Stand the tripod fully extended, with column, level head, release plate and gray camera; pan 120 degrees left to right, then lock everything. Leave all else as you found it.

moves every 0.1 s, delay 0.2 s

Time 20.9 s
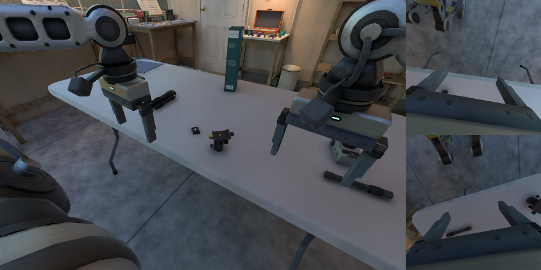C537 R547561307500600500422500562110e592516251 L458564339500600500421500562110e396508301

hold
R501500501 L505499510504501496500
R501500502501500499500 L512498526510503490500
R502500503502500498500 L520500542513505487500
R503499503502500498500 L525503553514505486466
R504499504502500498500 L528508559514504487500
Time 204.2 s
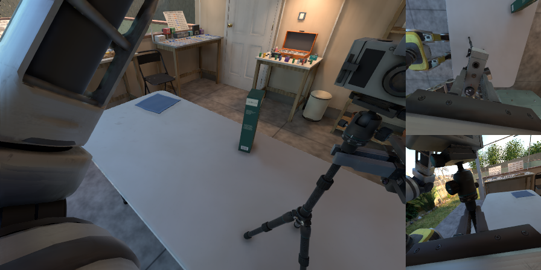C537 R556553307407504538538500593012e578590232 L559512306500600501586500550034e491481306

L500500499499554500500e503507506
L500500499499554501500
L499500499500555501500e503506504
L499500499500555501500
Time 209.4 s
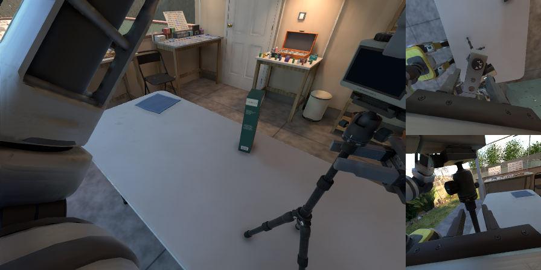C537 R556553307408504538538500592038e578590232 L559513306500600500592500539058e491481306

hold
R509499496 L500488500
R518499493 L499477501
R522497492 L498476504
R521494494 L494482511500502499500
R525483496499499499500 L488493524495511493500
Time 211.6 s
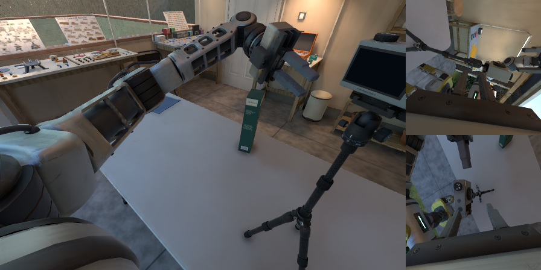C537 R571502306473596508581518555058e585489241 L549534328544528415508404473026e466543339

R482505499496506489500e478489501 L510509479493504487500e522542479
R484510500498503495500 L509508483e516527483
R491510500 L506505489
L503502496500500500500
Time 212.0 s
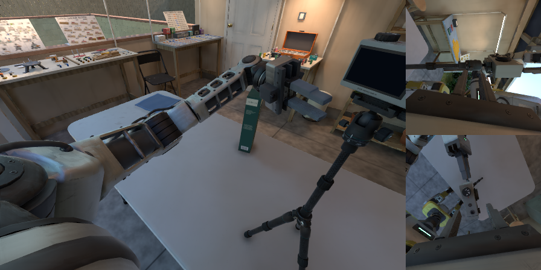C537 R561501306499600501591501541058e570480242 L553539318540501408476404489026e475564331

hold
R499500501 L500500500
hold
hold
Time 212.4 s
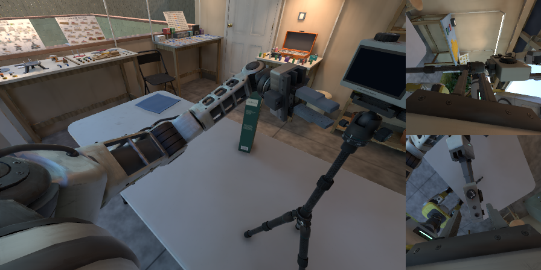C537 R559504306501600500592500540058e570479241 L555540316539500408475404489026e477567329

R501510499
R502520499500501501500
R502522499
R501518500
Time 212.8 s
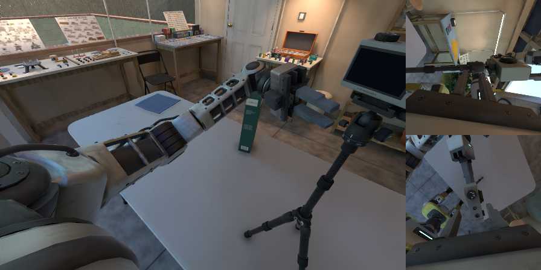C537 R559505306500600500592500540058e571480241 L555540315539500408475404489026e477567329

R500510500
R500503500500500500471
hold
R500500500
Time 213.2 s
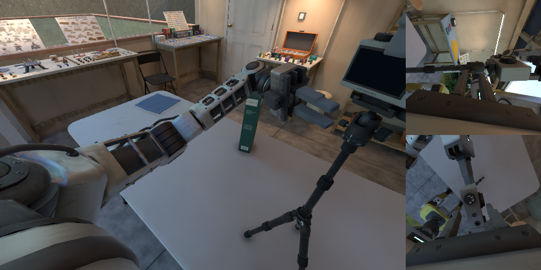C537 R559513306500600500592500539058e576481239 L555540316539500408475404489026e477567329

hold
L500500499
R500500500500500500494 L503500494
L506500489
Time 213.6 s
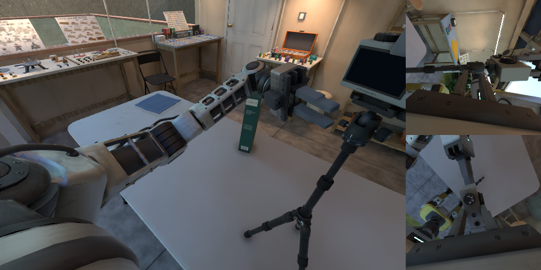C537 R559513306500600500592500539034e576481239 L555540315539500408475404489026e477567329

L506500487
L505500489
hold
L501500499499500500483
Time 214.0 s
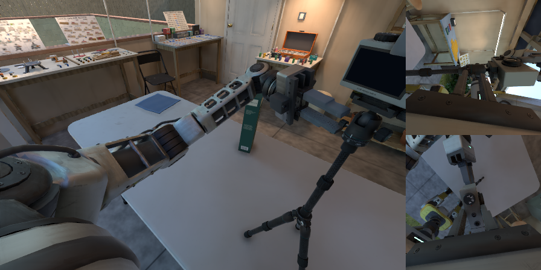C537 R559513306499600500592500539034e576481239 L557540311539500408475404489026e478568329

L500500500
L500500500500500500500
hold
L500500500499500503500
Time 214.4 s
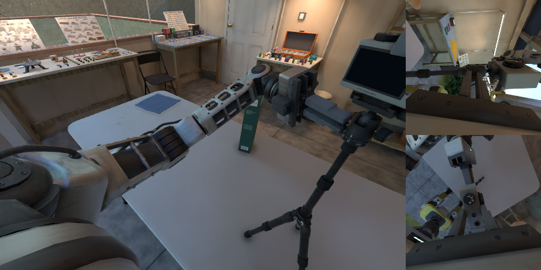C537 R559513306500600500592501539034e576481239 L557540310539500408475404490011e478569328

L500500500493500518500
L500500500486500534500
L500500500482500542500e492491507
L500500500481500543500
L500500500482500543500
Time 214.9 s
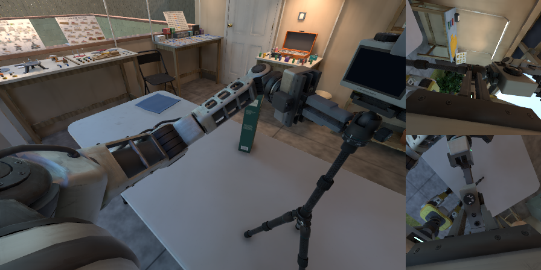C537 R559513306499600500592500539034e576481239 L557540310539500408501400500011e477568329

L500499500482500544500
L500499500481500544500e493489507
L500499500482500542500
L500499500484500538500e498497502
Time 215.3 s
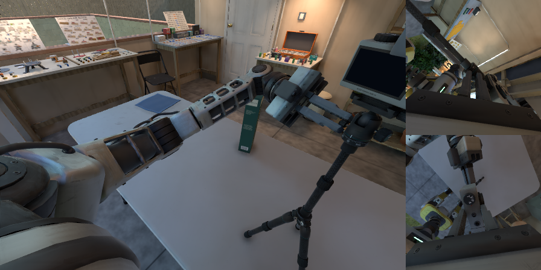C537 R559513306500600500592500539034e576481239 L557541310539500408560424525011e474564332

L500499500486500533500
L500499500491500520500
L500499500497500507515
hold
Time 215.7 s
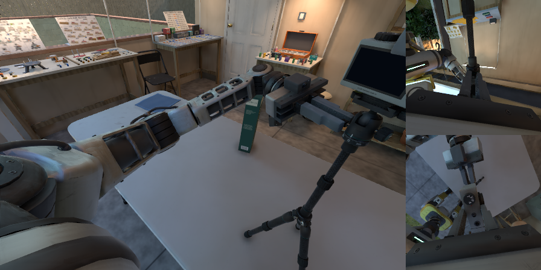C537 R560512306499600500592501539034e576481239 L557540310539500408590477538011e473562333

hold
hold
L500501501
L498501505
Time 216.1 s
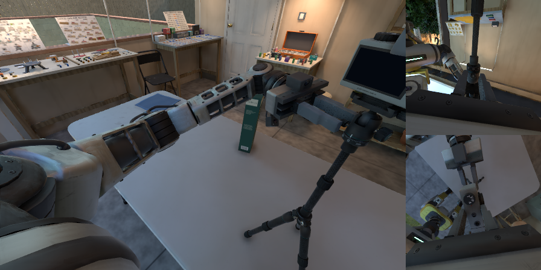C537 R559512306500600500592500539034e576481239 L557540310539500408591483538026e473561333

L496500509
L496500510
R500500500500502500500 L496500508
R500500500500512500500 L496500506
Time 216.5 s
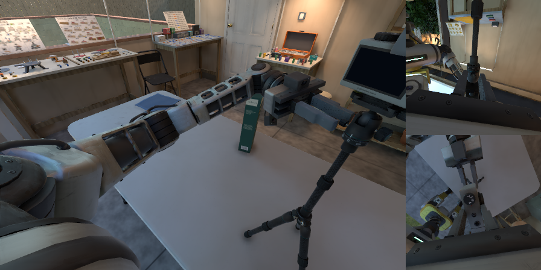C537 R559512306500600500592500539034e576481239 L557540312539500408591483538026e473561333

R500500500500523500500 L496500506
R500500500500528500500 L494500507
R500500500500529500500 L492500508
R500500500500529500500 L491500509
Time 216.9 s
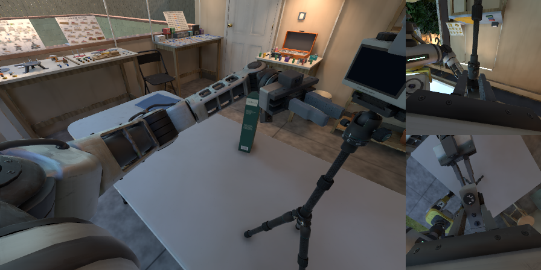C537 R559512306499600500597501523034e575480239 L555540315539500408591483539026e472560334

R500500500500529500500 L490500509500499500500
R500500500500529500500e494493497 L489500509
R499500500500529500500 L487500510
R499500500500529500500 L486500510
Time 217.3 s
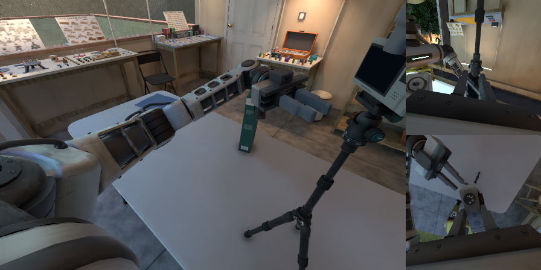C537 R560512306499600500598501479034e574479238 L551540319540500408590483539026e469560334

R500500500500529500500 L486500510
R500500500500529500500 L487500510
R500500500500528500500 L486500510e490497502
R500500500500528500500 L486500510e490497502
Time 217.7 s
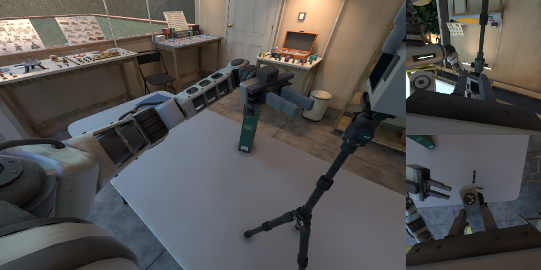C537 R559513305500600500580500440034e572477237 L545540323540500408590483539026e466560335

R500500500500529500500 L487499509e491496502
R500500500500529500500 L488500508
R499500500500529500500 L489500507
R499500500500529500500 L490501506
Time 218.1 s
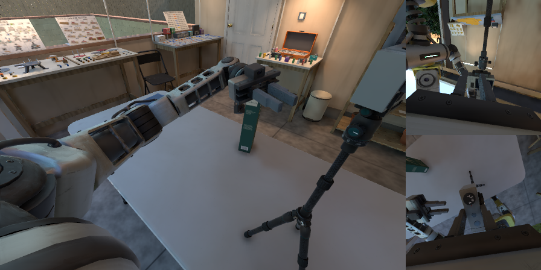C537 R560513305500600500547500412034e570475236 L539540328540500408590483540026e462559336

R500500501500528500500 L493500505500501500500
R500500501500526500500e492496499 L495500503
R500500500500523501500 L498500502
R500500500500514500500 L499500501
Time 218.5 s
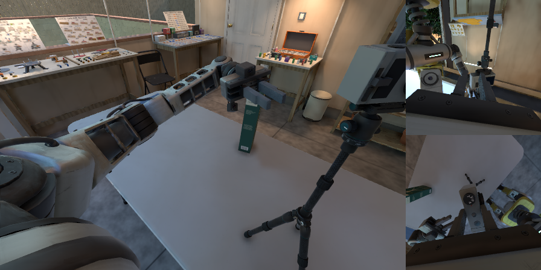C537 R559513305500600500506500400034e567474235 L535540330540500408590483539026e460558336

hold
L500500500
hold
hold
